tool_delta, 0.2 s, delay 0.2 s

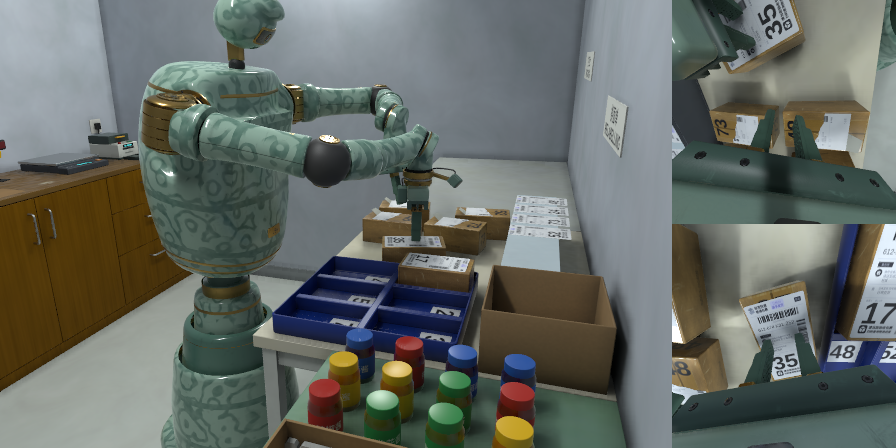R 179 387 1159, -1 100 1, -12 1 -99, 31. L 171 340 1296, 16 98 -15, -71 22 67, 27. Base. Camera 475, -1 30 95, 100 2 0

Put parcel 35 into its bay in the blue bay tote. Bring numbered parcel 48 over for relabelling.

R494500468501525499567 L487518490476512549526 B500500500
